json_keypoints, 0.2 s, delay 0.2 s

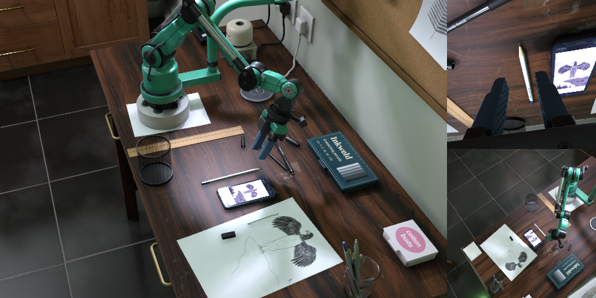R 297 163 65, 0 -40 -92, 100 0 0, 27. Camera 1250 -278 998, -70 26 -66, 34 94 0
{"arm": {"points": [297.5, 211.8, 175.0, 273.9, 163.3, 65.2, 321.0, 163.4, 65.1]}}

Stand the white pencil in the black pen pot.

{"arm": {"points": [298.4, 187.7, 146.7, 274.7, 139.3, 37.0, 321.7, 139.4, 36.8]}}
